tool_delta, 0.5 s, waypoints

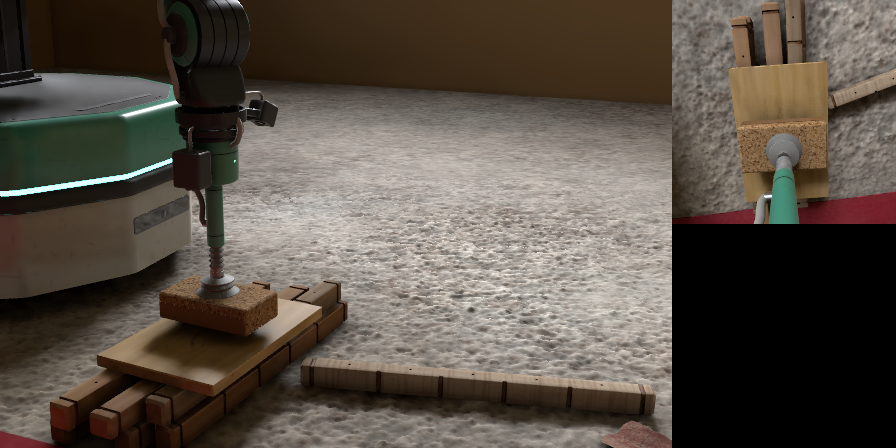R -120 335 842, 1 100 -1, 90 -1 -44, 0. Camera 430, 0 29 96, 100 -1 0

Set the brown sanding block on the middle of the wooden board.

R500500504
